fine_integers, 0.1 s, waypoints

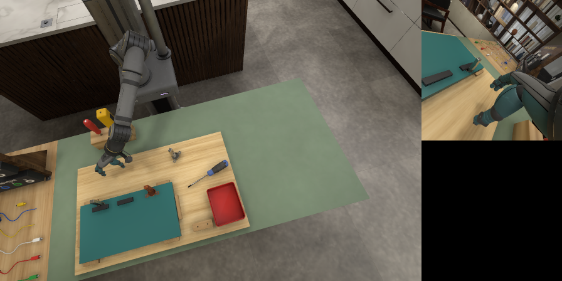R 556 -144 975, 11 -8 -99, 17 -98 10, 66, tips 13 0 105, 17 78 106, 4 81 105. Base. Camera 920 246 1774, -43 4 -90, 25 96 -8
55579,-14396,97459,30355,2630,1611,6645,1276,26,10501,1738,7801,10557,361,8063,10531,0,0,0

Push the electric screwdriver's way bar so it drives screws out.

49250,-14694,98385,29018,4360,-6515,6958,1273,-177,10429,1821,8090,10576,360,8015,10532,-1,-66,0
